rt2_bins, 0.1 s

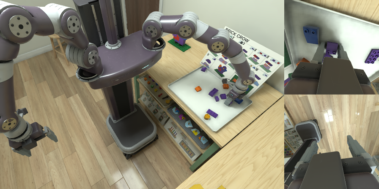R 239 -499 236, 0 0 -100, 0 -100 0, 94. L 477 497 19, -1 0 -100, 7 -100 0, 43. Base. Camera 654 -273 866, -51 32 -80, 55 83 -2

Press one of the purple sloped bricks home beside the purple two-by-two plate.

0 128 128 128 128 128 128 0 128 128 128 128 128 128 247 128 128 128
